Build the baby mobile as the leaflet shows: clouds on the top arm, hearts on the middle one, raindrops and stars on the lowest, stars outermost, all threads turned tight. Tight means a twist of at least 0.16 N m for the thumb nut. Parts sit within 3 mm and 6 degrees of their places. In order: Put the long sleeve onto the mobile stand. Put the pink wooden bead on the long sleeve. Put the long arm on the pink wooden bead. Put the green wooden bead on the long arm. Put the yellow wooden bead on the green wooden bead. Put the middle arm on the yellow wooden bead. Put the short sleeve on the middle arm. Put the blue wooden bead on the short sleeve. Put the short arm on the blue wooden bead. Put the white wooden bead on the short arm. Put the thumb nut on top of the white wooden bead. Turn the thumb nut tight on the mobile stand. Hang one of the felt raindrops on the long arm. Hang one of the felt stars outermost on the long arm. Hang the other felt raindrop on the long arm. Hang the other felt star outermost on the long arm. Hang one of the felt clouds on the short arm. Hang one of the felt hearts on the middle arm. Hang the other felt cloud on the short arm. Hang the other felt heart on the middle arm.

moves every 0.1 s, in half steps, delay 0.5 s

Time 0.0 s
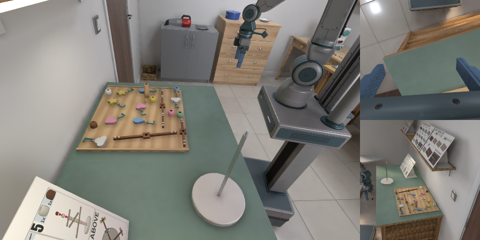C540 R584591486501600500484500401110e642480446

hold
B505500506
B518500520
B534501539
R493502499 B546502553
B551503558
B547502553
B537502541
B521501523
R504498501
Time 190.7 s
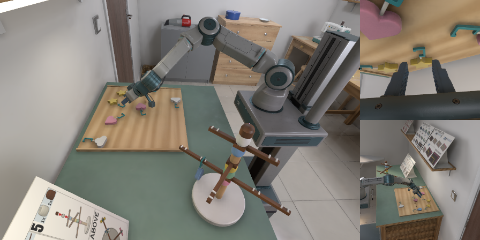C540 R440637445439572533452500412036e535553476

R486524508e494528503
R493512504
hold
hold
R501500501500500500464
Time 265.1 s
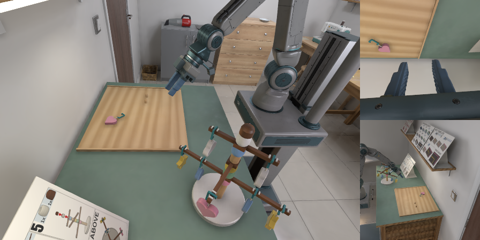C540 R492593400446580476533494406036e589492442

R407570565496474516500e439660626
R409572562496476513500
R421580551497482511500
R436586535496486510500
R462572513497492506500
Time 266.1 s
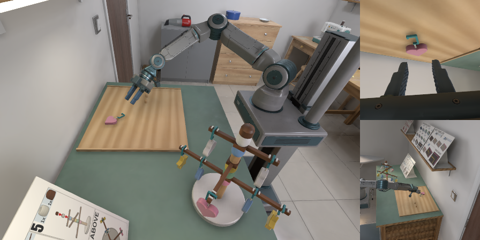C540 R444633434448566446572499430036e547561500

R492506494500498500500
R484514487500496500500
R480522483500496500500
R482524482500496500500
R486524483
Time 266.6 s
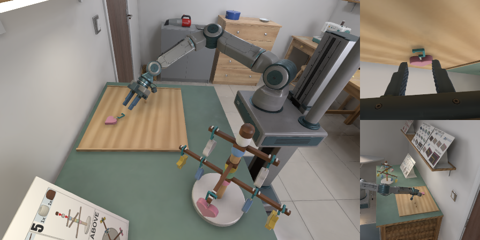C540 R443638434448566445573500431036e546564500

R487522487
R490520487
R490516490
R494510494
hold
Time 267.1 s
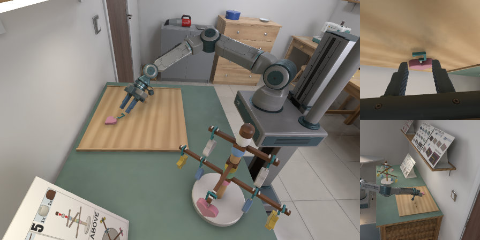C540 R439643430450566444575500434036e542571496

hold
R500498500500500500464
hold
hold
hold
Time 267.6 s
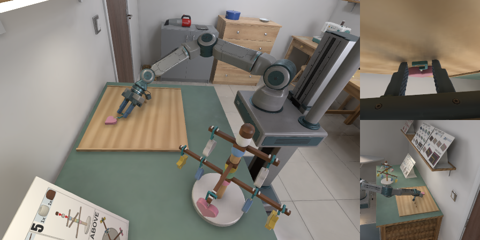C540 R437647428450566444575500434036e540574494

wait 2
R503484500
R506464497
R524440490506500497500
R545426477511500492500
R576430463517498486500
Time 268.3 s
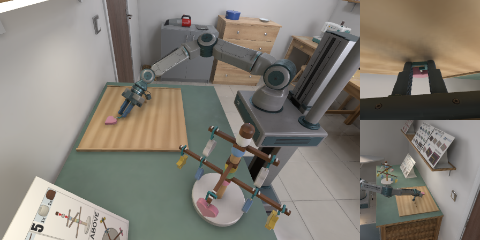C540 R437647428450566444575500434022e540573494

R602446452524498482500
R616458449527498479500
R620462445527498479500e540370418
R620462448527498479500
R620462448527498479500
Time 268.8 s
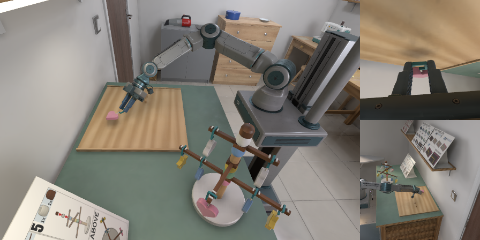C540 R442635425451569446575501433022e542559492

R620462445527498476500
R620462445527498476500
R622460446527498476500
R623460445525498477500
R622460444525496477500
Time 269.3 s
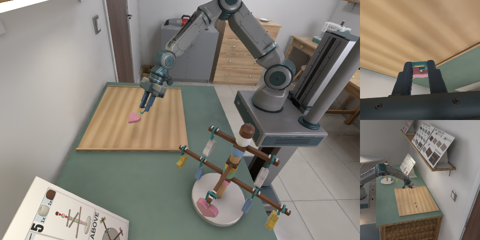C540 R474622410467588466576503435022e555517468

R622458446527496476500e541470448
R622458446527498476500e535478453
R622458446525498477500e530484453
R623458445525498477500e523488455
R622456444527498476500
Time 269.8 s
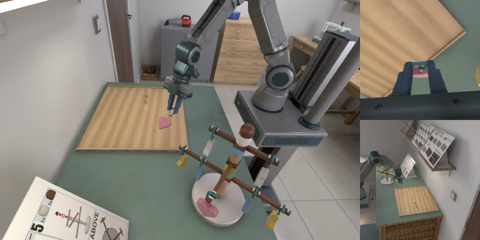C540 R506612396486598488578503437022e569501448

R620460442524496476500
R616466438521496479500
R603484428516498484500
R585502424510500490500
R557510438
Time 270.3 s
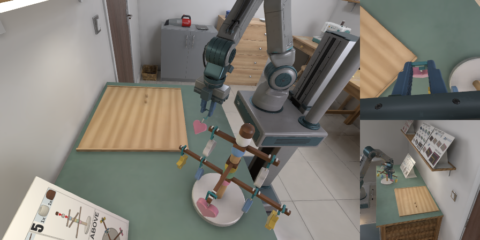C540 R538601382506599512579502439022e577496436

R534510460
R516506482
hold
hold
hold
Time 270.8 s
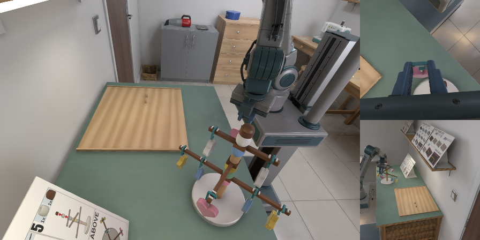C540 R564596364519594527580501440022e574499423

R496500493501498499500
R489500483501498496500
R479502470501498496500
R472500463
R475500466
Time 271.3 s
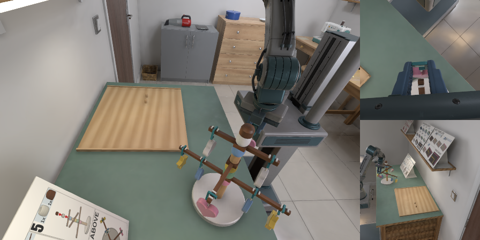C540 R567597360519595526580500440022e573500421

R482500476
R492500489
hold
hold
hold
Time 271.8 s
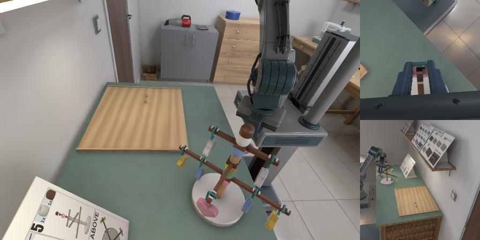C540 R563597355521594528581499441022e568505417

R499502501
R500506500
R500510500
R500508500
R500504500
R500502500500498500514
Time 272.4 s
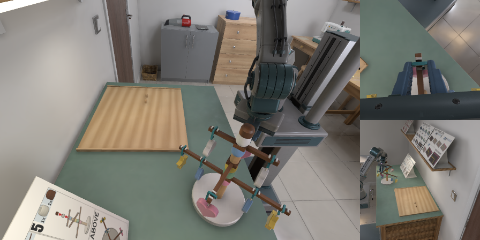C540 R561597352521594527581499441022e566507414

hold
R500500500500500500500
hold
hold
hold
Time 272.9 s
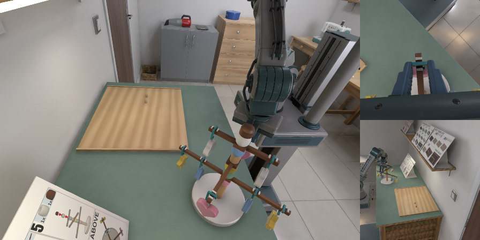C540 R561599351521594528581499441022e565507414

hold
hold
hold
hold
hold
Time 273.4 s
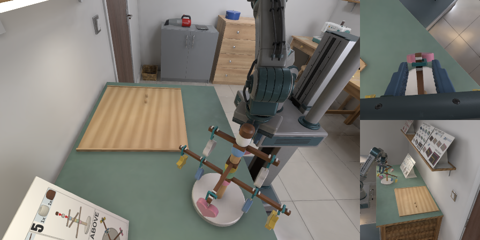C540 R561599351521594528581499442036e565507414

hold
hold
hold
hold
hold
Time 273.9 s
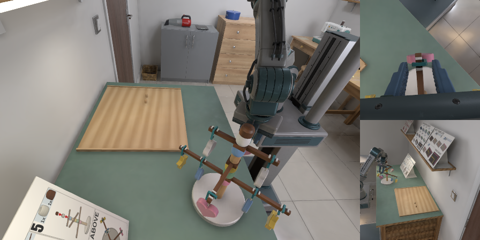C540 R561599351521594528581499442036e565507414

hold
hold
hold
hold
hold
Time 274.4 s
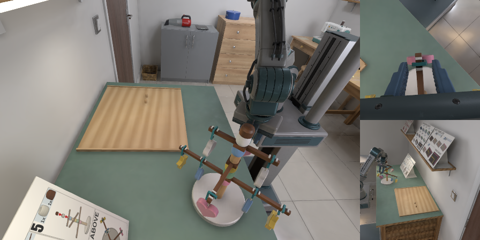C540 R561599351521594528581499442036e565507414

hold
hold
hold
hold
hold
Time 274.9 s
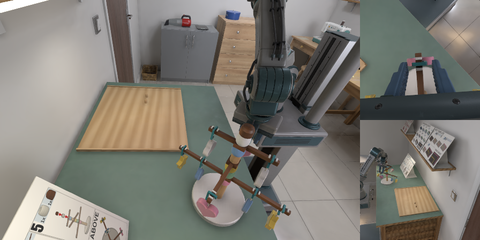C540 R561599351521594528581499442036e565507414

hold
hold
hold
R501486501
R501468501e506492511
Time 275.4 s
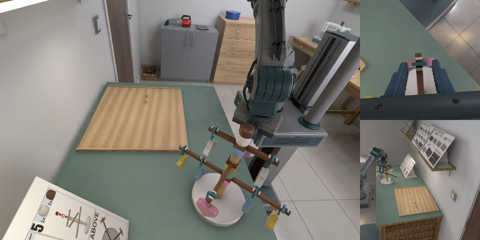C540 R561599351521594528581499442036e565507414

R507442510
R507422521
R497414534
R479418547
R458430551
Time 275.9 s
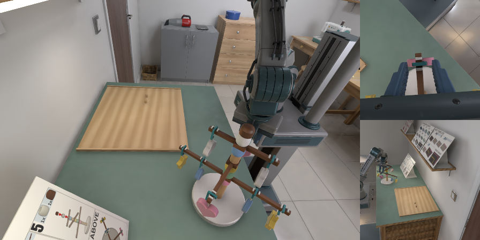C540 R561598351521594528581499442036e566507414

R448442549
R455460537
R472476523
R489488511
R496496504
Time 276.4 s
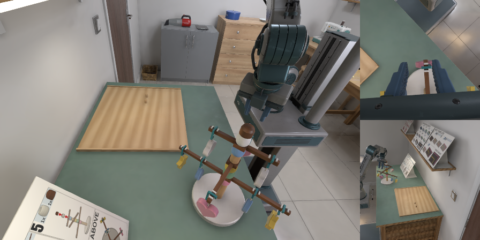C540 R560579358521594527581499442036e575499422

hold
hold
hold
hold
hold
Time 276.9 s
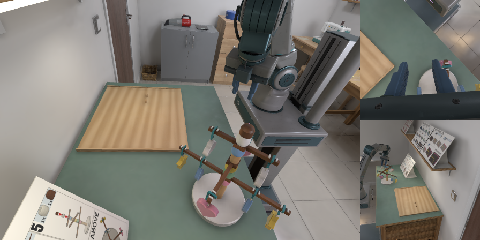C540 R551569367521594527581499442036e578497428

hold
hold
hold
hold
hold
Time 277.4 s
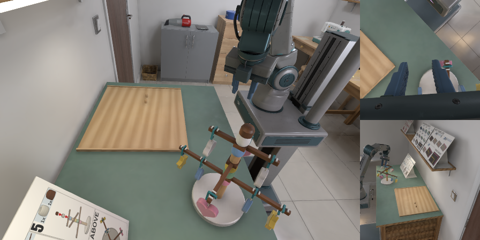C540 R550569367521594528581499442036e577497428

hold
hold
hold
hold
hold
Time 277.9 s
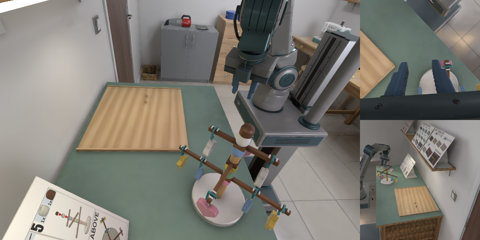C540 R550569367521594528581499442036e577497428

done
